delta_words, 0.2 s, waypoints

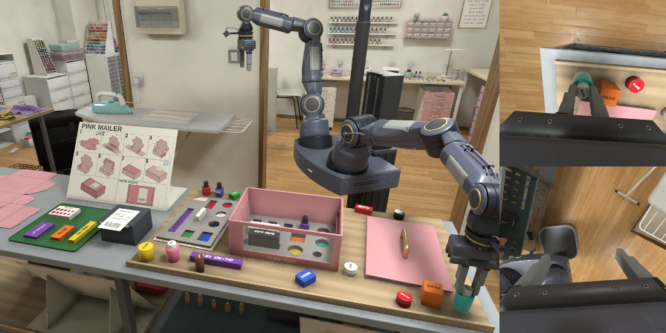R -20 221 1673, 0 100 0, -28 0 96, 110. L 490 564 616, 0 100 0, -97 0 25, 22. Base. Camera 655, 0 40 92, 100 0 0

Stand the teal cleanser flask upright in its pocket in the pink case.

R right 0 tipaway 0 L left 17 up 38 away 16 close 22
